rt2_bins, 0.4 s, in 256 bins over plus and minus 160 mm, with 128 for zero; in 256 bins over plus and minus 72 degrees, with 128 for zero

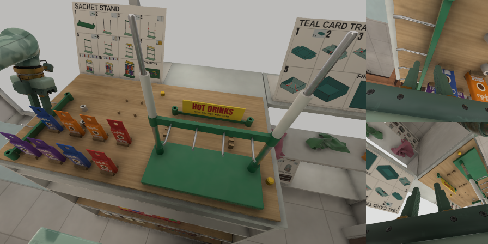R 444 -405 372, 27 31 -91, -84 53 -7, 30. L 444 573 59, -37 2 -93, 0 -100 -3, 30. Base. Head 12 50. Camera 155 16 475, 63 13 -77, 21 -98 0

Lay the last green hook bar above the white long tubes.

0 128 128 128 128 128 128 186 120 129 109 128 128 128 255 128 128 128 128 128
